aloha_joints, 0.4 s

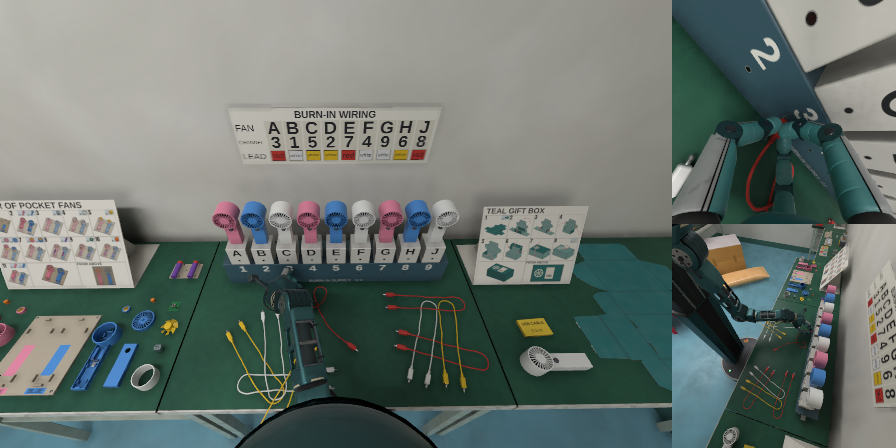R joints -15 10 87 27 -59 55, 599 150 61, 83 -4 -56, 23 -89 40, 1, tips 0 -12 150, 1 1 144, -11 7 150. Torso joints 716. Base. Head 0 46. Camera 108 0 813, 70 0 -71, 0 -100 0
[-0.270, 0.178, 1.514, 0.478, -1.023, 0.965, 0.01, 0.000, -0.012, 0.150, 0.001, 0.001, 0.144, -0.011, 0.007, 0.150, 0.716, 0.000, 0.000, 0.000, 0.001, 0.798]

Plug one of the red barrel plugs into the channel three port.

[-0.261, 0.222, 1.446, 0.491, -1.002, 0.941, 0.11, -0.001, 0.014, 0.132, -0.009, -0.007, 0.136, 0.018, -0.018, 0.121, 0.716, 0.000, 0.000, 0.000, 0.001, 0.799]
